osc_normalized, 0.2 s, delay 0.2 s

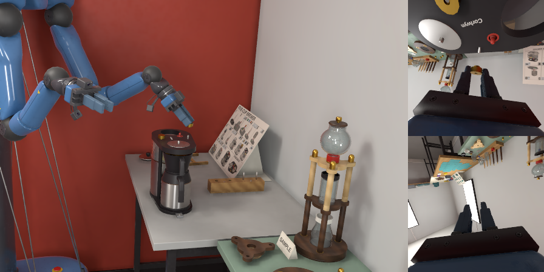R 510 -463 468, 85 -49 -21, 50 87 0, 23. L 684 11 326, 69 -9 -72, 13 99 0, 25. Base. Camera 937 -1744 781, -10 96 -28, 99 13 7

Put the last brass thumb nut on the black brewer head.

[0.000, 0.000, 0.000, 0.000, 0.000, 0.000, 0.51, 0.006, 0.002, -0.058, 0.000, 0.000, 0.000, 0.99, 0.000, 0.000, 0.000]
